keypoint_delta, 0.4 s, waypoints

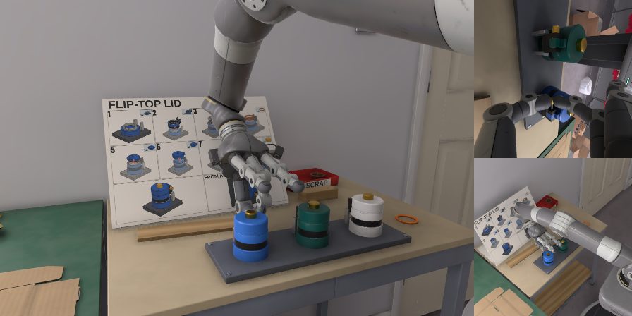R 43 239 570, 26 69 -67, 25 -72 -65, 2, tips 0 -15 158, 30 108 170, 0 10 161, -30 114 166. Base. Camera 303, 0 22 97, 100 0 0

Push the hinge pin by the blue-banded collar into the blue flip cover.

R489499496502498498499504503t500503498i500506495m500495498r500501500 B500500500
